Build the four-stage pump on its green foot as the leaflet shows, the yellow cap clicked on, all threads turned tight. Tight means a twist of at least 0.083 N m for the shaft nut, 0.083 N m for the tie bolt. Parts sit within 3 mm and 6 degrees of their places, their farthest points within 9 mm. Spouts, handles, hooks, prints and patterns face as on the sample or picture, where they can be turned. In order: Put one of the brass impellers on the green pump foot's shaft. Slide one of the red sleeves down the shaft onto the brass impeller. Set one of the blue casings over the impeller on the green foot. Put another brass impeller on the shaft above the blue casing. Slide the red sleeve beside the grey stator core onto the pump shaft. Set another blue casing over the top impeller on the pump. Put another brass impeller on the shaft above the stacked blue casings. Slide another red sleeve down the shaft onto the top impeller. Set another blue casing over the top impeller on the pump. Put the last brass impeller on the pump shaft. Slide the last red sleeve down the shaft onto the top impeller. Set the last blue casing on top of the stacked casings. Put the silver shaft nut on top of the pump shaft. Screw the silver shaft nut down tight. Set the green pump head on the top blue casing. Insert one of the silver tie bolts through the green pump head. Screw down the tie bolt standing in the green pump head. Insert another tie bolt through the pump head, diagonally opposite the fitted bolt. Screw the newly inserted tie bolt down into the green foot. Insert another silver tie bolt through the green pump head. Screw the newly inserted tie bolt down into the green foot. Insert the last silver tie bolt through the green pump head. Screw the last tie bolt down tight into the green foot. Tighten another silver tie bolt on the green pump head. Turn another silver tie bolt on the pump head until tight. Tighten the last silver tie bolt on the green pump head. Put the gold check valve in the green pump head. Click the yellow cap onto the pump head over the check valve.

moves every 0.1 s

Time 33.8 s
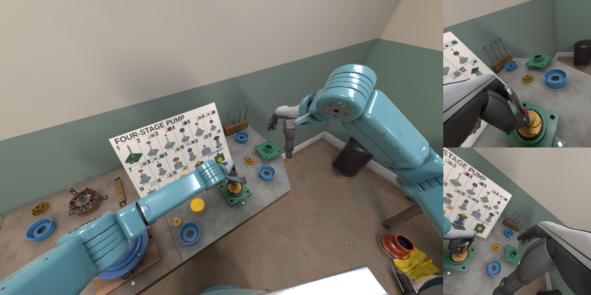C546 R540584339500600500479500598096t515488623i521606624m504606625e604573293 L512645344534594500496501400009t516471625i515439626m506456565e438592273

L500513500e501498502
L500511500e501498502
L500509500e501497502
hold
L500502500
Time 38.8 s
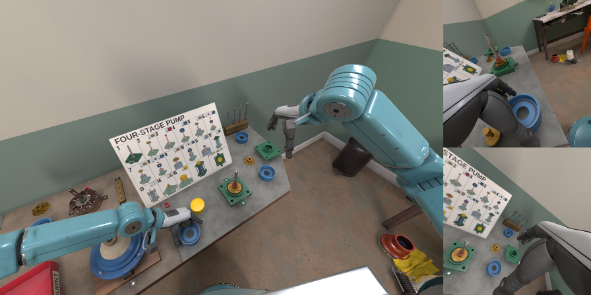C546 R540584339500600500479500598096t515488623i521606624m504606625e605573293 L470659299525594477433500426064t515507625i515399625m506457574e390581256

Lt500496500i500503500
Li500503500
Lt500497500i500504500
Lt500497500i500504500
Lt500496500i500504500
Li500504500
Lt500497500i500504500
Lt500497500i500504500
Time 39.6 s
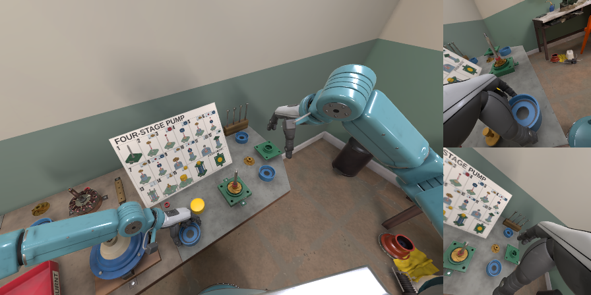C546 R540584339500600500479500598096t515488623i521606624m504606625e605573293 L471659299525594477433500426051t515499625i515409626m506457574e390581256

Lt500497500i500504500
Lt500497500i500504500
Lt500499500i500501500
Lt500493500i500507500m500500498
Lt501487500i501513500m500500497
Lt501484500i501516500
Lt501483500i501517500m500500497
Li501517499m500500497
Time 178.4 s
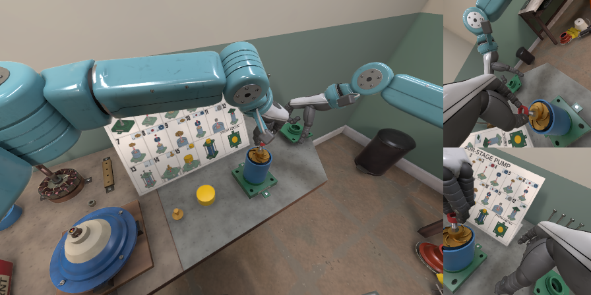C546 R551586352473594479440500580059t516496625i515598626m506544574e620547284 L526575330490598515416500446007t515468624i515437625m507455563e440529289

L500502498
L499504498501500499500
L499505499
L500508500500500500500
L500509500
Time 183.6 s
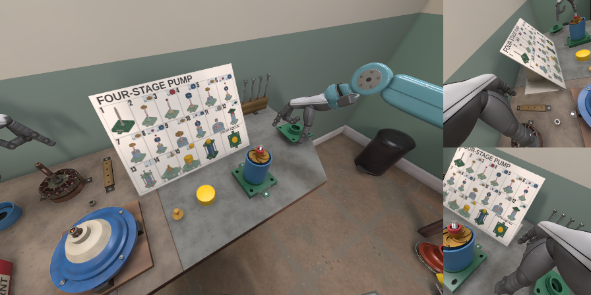C546 R551586352473594479440500580059t516496625i515598626m506544574e620547284 L387571308515599494460501408064t515507624i515400625m506457574e366539220

L447509488498495497500
L448512488498494497500
L449516488499493496500
L451522487499491496500
L454528487498489496500
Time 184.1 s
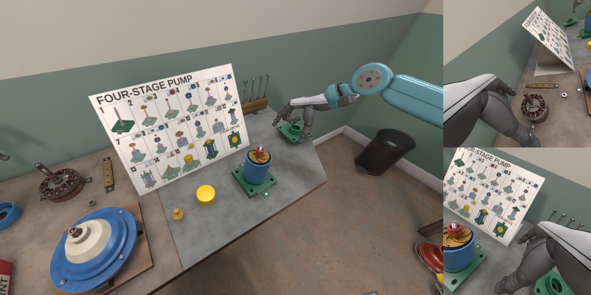C546 R551586352473594479440500580059t516496625i515598626m506544574e620547284 L360578301523597494472501404064t515507624i515400625m506457574e366541216

L460533488498488496500
L467536489499488496500
L475535490499489496500
L480533492499489497500e500502498
L485529494500491497500
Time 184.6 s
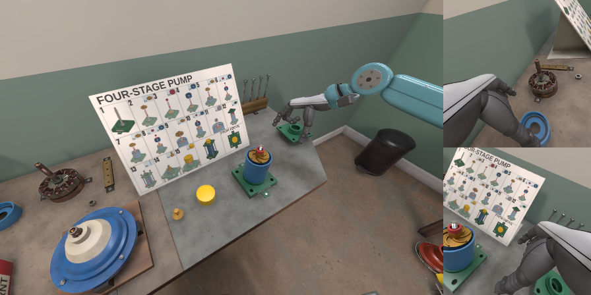C546 R551586352473594479440500580059t516496625i515598626m506544574e620547284 L345596296532595498492500400064t515507624i515400625m506457574e366543216

L488523495500492498500
L492516496499495499500
L497507498
L500502500500499500500
hold
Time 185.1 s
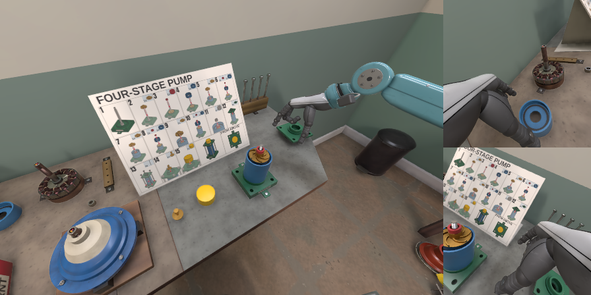C546 R551586352473594479440500580059t516496625i515598626m506544574e620546284 L341603294534594500500500400064t515507624i515400625m506457574e366544216

hold
L502505500
L505511501
L508516501
L508516501
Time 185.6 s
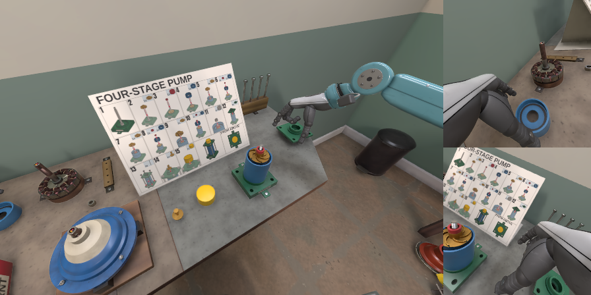C546 R551586352473594479440500580059t516496625i515598626m506544574e620546284 L343607294534594500500500400064t515507624i515400625m506457574e366545216

L507514500
L506512500
L505510500
L504508500
hold
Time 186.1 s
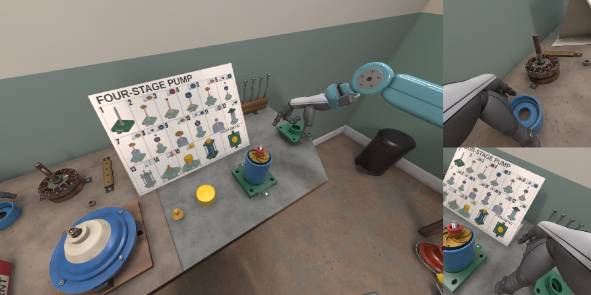C546 R551586352473594479440500580059t516496625i515598626m506544574e620546284 L346613294534594500500500400064t515507624i515400625m506457574e366546215

hold
hold
Lt500496500i500503500
hold
Lt500496500i500503500
Lt500496500i500504500
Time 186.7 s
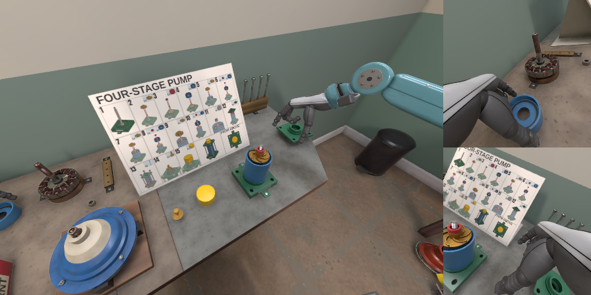C546 R551586352473594479440500580059t516496625i515598626m506544574e620546284 L346613294534594500500500400056t515502625i515405626m506457574e366546215

Lt500496500i500504500
Lt500496500i500504500
Lt500496500i500503500
Lt500496500i500504500
Lt500496500
Li500503500
Lt500501500i500499500
Lt500496500i500505500
Lt500489500i500511500m500500497
Lt501484500i501516500
Lm500500497
Lt501483499i501516499m500500497
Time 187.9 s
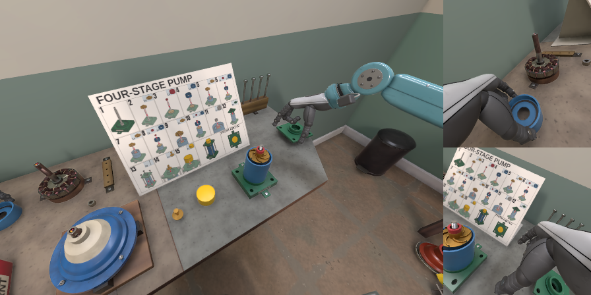C546 R551586352473594479440500580059t516496625i515598626m506544574e620546284 L346613294534594500500500400045t515495625i515412626m506457570e366546215

Lm500500497
Lm500500497
Lm500500497
L500498500
L501490500m500500497
L503480499
L512472499
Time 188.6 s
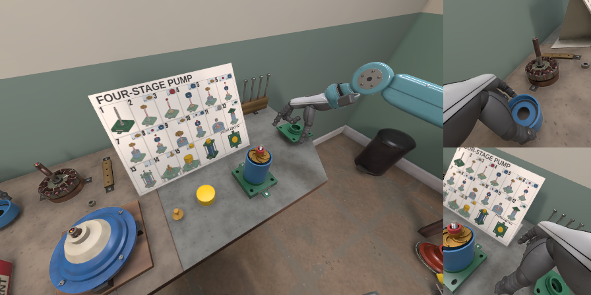C546 R551586352473594479440500580059t516496625i515598626m506544574e620546284 L347609294534594500500500400045t515494624i515412625m506457565e366545213

L522466498m500499498
L532464497
L539463497
L542464497500501499500
L542464497
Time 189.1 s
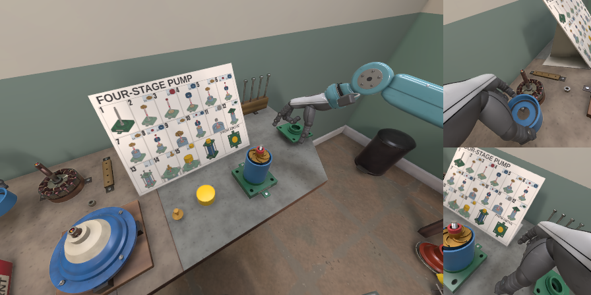C546 R551586352473594479440500580059t516496625i515598626m506544574e620546284 L364591293533594500500500400046t515494624i515412625m506456563e367540201

L543465497
L545466498
L547469499
L548472502
L550476504
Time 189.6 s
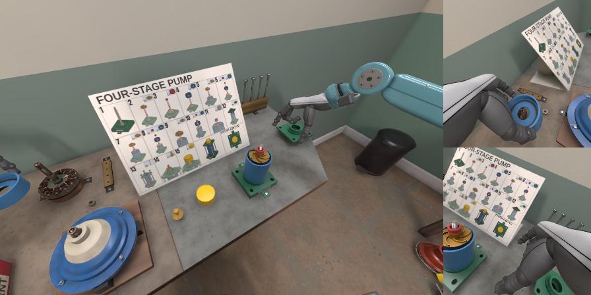C546 R551586352473594479440500580059t516496625i515598626m506544574e620546284 L387574293534594500500500400046t515494624i515412625m506456563e368538197

L551479506
L553484508
L554488510
L554492512
L554495514e498499541
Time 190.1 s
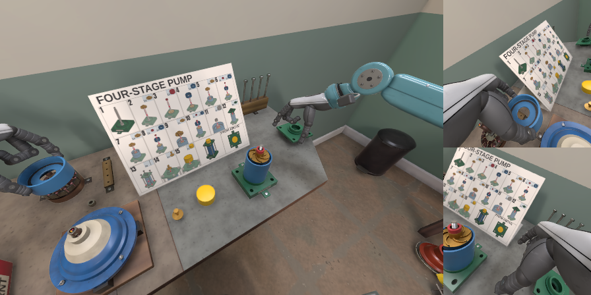C546 R551586352473594479440500580059t516496625i515598626m506544574e620546284 L415566298534594500500500400046t515494624i515412625m506456563e366539210

L554498515
L554499515
L554500515
L553499515
L553500515e520495555
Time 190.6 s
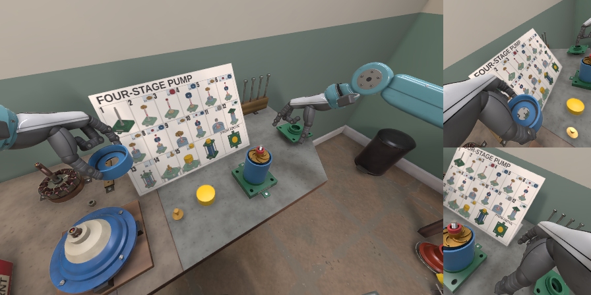C546 R551586352473594479440500580059t516496625i515598626m506544574e620547284 L443565306534594500499500400046t515494624i515412625m506456563e370538238

L554500515
L554500515
L554500515
L553500515
L554500515e542493542
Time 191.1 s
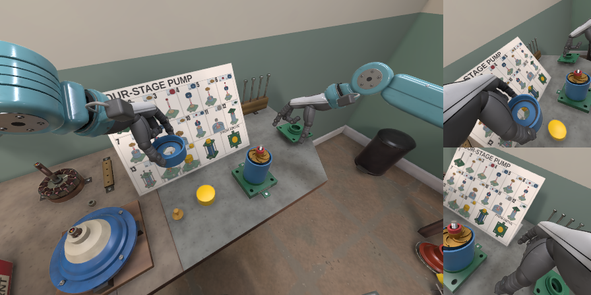C546 R551586352473594479440500580059t516496625i515598626m506544574e620546284 L471565314534594500500500400045t515494624i515412625m506456563e387536266

L554500515e545492538
L554499515e549494534
L553500515e550495529
L553499515
L551500514
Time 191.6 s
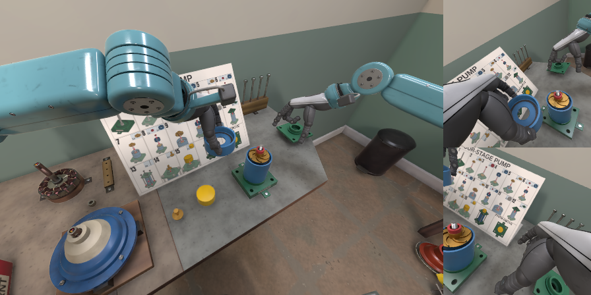C546 R551586352473594479440500580059t516496625i515598626m506544574e620546284 L500565323534594500500500400045t515494624i515412625m506456563e412532283

L548500513
L543500512t499484500i501516500m500499499
L538501511e538496507
L530504509e530497504
L523508507e523497502
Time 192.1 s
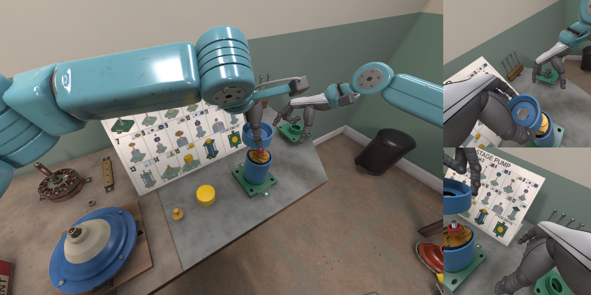C546 R551586352473594479440500580059t516496625i515598626m506544574e620546284 L521566329534594500500500400046t514494625i515412626m506455562e433531289

L513510504e511495500
L505511501t502484499e504497500
L500507500
L500503500
hold
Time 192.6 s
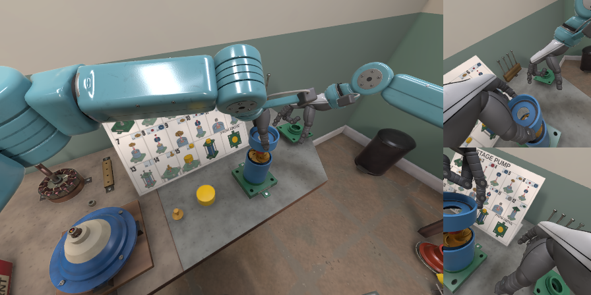C546 R551586352473594479440500580059t516496625i515598626m506544574e620546284 L525570330534594500500500400046t515494624i515412626m506455562e436530289

hold
hold
L499502499
L499505499
L500507500500500501500
L500508500
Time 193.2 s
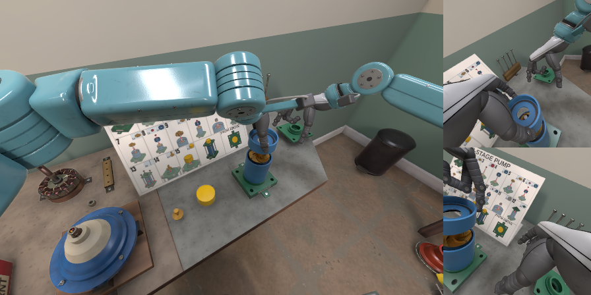C546 R551586352473594479440500580059t516496625i515598626m506544574e620546284 L525572330534594500500500400046t515494624i515412626m506455562e436531289

L500510500
L500513500
L500515500
L500515500
L500514500
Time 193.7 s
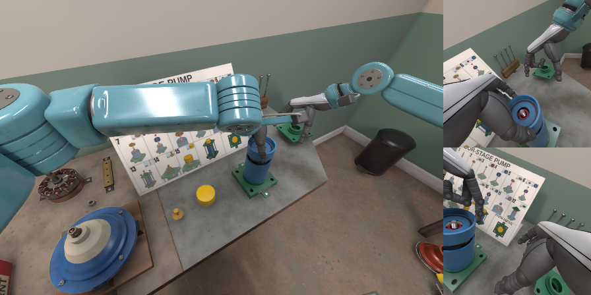C546 R551586352473594479440500580059t516496625i515598626m506544574e620546284 L525580330533594500500500400046t515494624i515412626m506455562e436535289

L500512500
L500510499e500502500
L500507500
L500504500
hold
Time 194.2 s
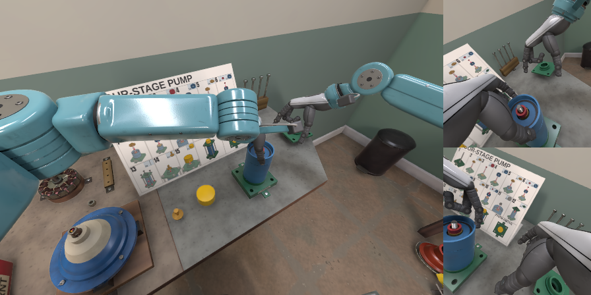C546 R551586352473594479440500580059t516496625i515598626m506544574e620546284 L525584330533594500500500400046t515494624i515412626m506455562e436537289

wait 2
Lt501492500i500508500
Lt500501500i500501500
Li500499500
Lt500501500i500498500
Lt500501500i500498500
Lt500502500i500497500
Lt500508500i500494500m500501504
Lt500507500m500502507
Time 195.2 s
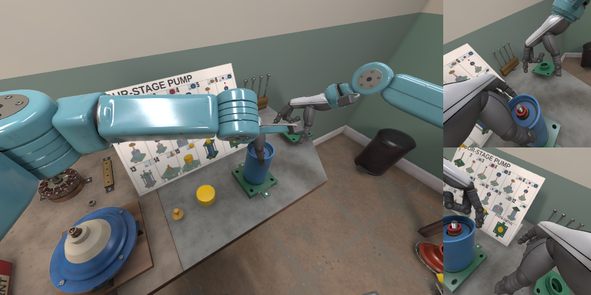C546 R551586352473594479440500580059t516496625i515598626m506544574e620547284 L525584330533594500500500400053t515499624i515407625m506455563e436537289

Lt500505500m500501508
Lm500501507
L498495500m500500505
L494487500
L486479500m500500502
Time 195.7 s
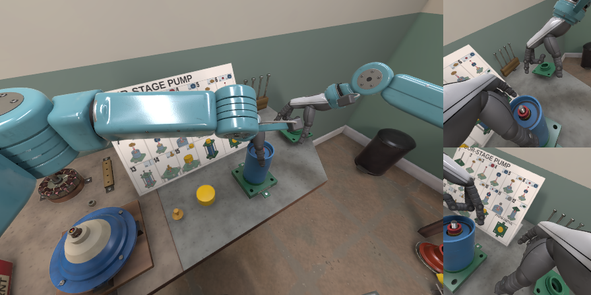C546 R551586352473594479440500580059t516496625i515598626m506544574e620547284 L524581330533594500500500400059t515504624i515403625m506457573e435536289

L477475499500502500500
L466481495501506502500t500494500i500506500
L457493490502511504500t500489500i500511500e452494489
L452504486502516505500t500488500i500512500e448499485
L450508484502518505500t500489500i500511500e446502480
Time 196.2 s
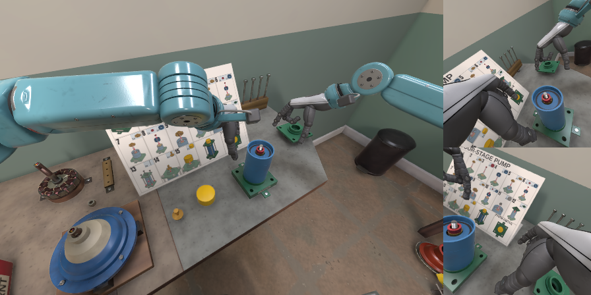C546 R551586352473594479440500580059t516496625i515598626m506544574e620547284 L505575326529596498485503401045t515495624i515413625m506457574e416532285

L450510483503518505500t500489500i500512500e448505476
L451510483503518505500t500489500i500512500e450505472
L451510483502518506500t500490500i500510500
L451510484502518506500t500491500
L451510484503518506500t501500500i500504500
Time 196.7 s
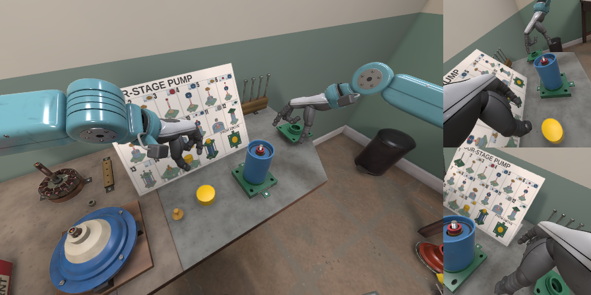C546 R551586352473594479440500580059t516496625i515598626m506544574e620546284 L479580316519598495454505412023t515480625i515428626m506457574e390535269

L451510484503518505500t501495499i501510498m500500498
L451510483503518505500t500498500i500501500m500500501e468503460
L450511483503517506500t500495499i500504499m500499500
L450511485503517506500t500499500i500496501m500500501
L450513487502516505500i500497500
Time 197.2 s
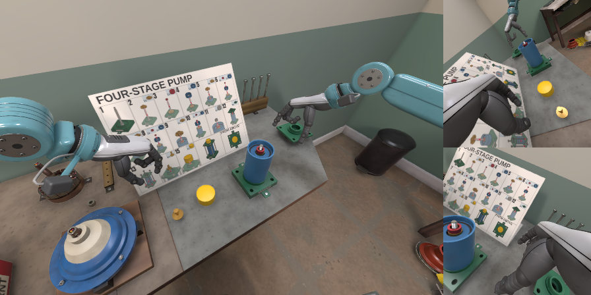C546 R551586352473594479440500580059t516496625i515598626m506544574e620546284 L452585307508600497428504430016t515476624i515433625m506456574e374538248

L449514490502515505500
L449516493502513504500
L449517496502511504500
L449519498502509503500
L452521501501506503500e496503484
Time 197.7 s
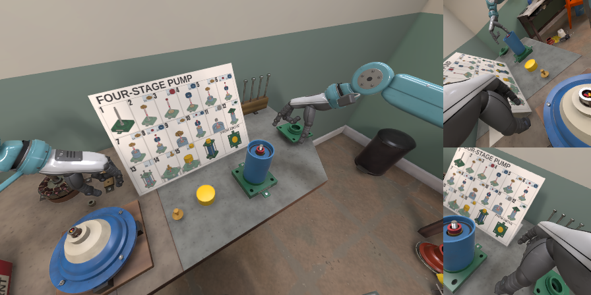C546 R551586352473594479440500580059t516496625i515598626m506544574e620546284 L425594304502600500415501448018t515476624i516429625m506457574e368542231

L456521504500504502500e498501491
L461519506
L466518506500501501500
L472515506
L477512506
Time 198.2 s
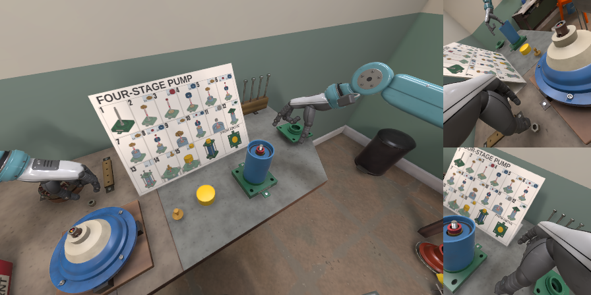C546 R551586352473594479440500580059t516496625i515598626m506544574e620546284 L406604306500600500413500451018t515476624i516429625m506457574e368544229

L485508504
L493504502
hold
hold
L501506499
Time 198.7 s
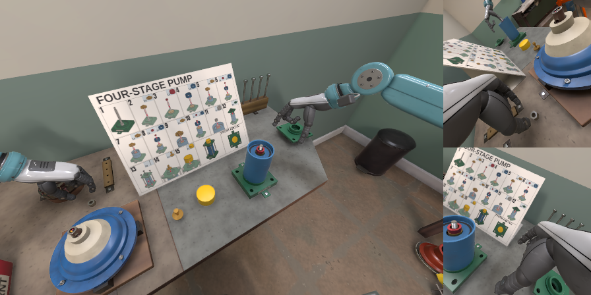C546 R551586352473594479440500580059t516496625i515598626m506544574e620546284 L402606307500600500413500451018t515476624i516429625m506457574e368545229

L501512499
L501517499
L501517499501501500500
L501516498
L501513498
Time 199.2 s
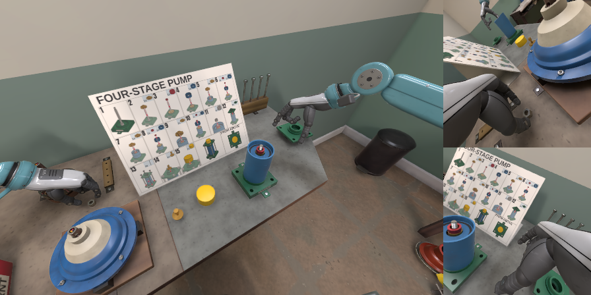C546 R551586352473594479440500580059t516496625i515598626m506544574e620546284 L402614306500600501413500452018t515476624i516429625m506457574e368548230

L501511499
L500508500
L500505500
hold
hold
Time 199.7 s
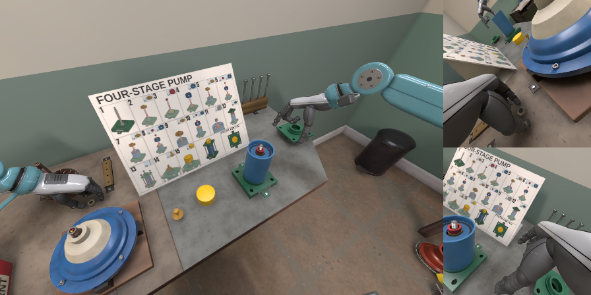C546 R551586352473594479440500580059t516496625i515598626m506544574e620546284 L402617306500600501413500452018t515476624i516429625m506457574e368549230

Lt500498500i500501500
Lt500496500i500503500
hold
Lt500496500i500504500
Lt500497500
Lt500497500i500504500
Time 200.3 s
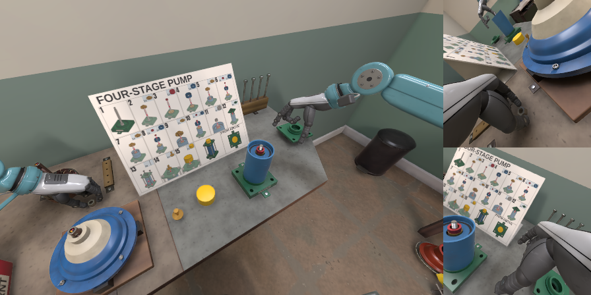C546 R551586352473594479440500580059t516496625i515598626m506544574e620546284 L402617306500600501413500452011t516471624i516433625m506457574e368549230

Lt500497500i500504500
Lt500497500
Lt500497500i500504500
Lt500497500i500504500
Lt500497500i500504500
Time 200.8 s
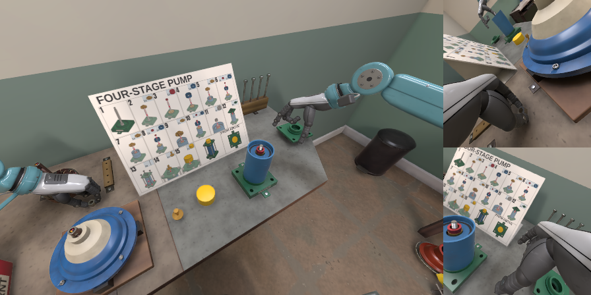C546 R551586352473594479440500580059t516496625i515598626m506544574e620546284 L402617306500600501413500452005t516468624i516438625m506457574e368549230

Lt499500500i500501500
Lt500495498i501506498m500500499
Lt501489496i502511496m500500497
Lt502485495i502514495
Lm500500497
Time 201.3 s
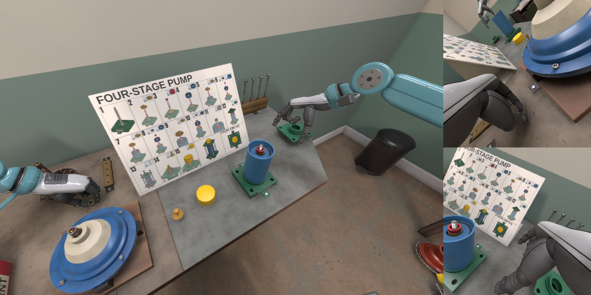C546 R551586352473594479440500580059t516496625i515598626m506544574e620546284 L402617306500600501413500452003t516466624i516440625m506457571e368549230

Lt501486496m500500497
Lm500500497
Lm500500497
Lm500500497
L501494500
L501485500m500500497
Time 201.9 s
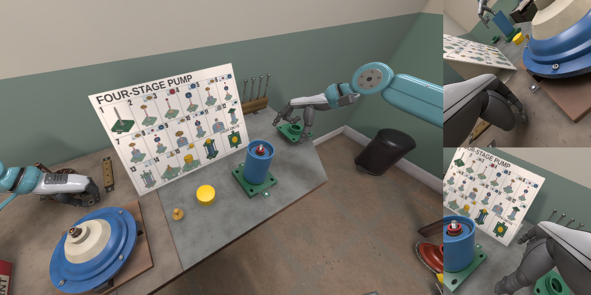C546 R551586352473594479440500580059t516496625i515598626m506544574e620546284 L403617306500600500413500452003t515466624i516440625m506456567e368549230

L508477500500499500500
L519472499500498500500
L531469499500498500500m500499498
L540469499500497500500e501488507
L546470499500497500500
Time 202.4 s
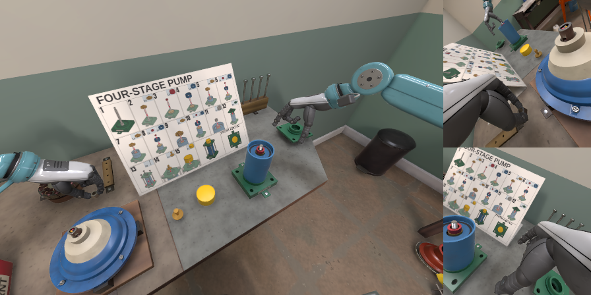C546 R551586352473594479440500580059t516496625i515598626m506544574e620547284 L414602306500600501414500449003t515466624i516440625m506456564e368544230

L548471499500497500500
L548471499500497499500
L547471499500497499500
L547471500499497500500
L548471500500497500500e513484531
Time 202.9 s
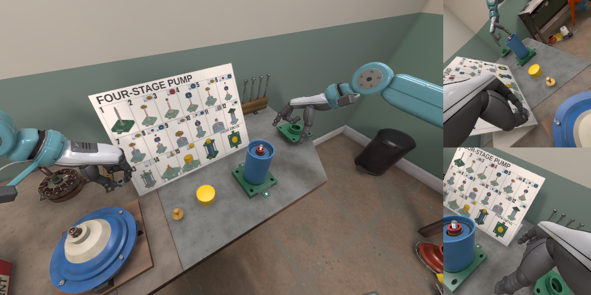C546 R551586352473594479440500580059t516496625i515598626m506544574e620546284 L439587306499600500417500444003t515466624i516440625m506455563e371539241

L549473502500496499500e516482533
L550476503500496499500e521482536
L551478506500497499500e525483538
L552481508500497499500e530483539
L552485510500496500500
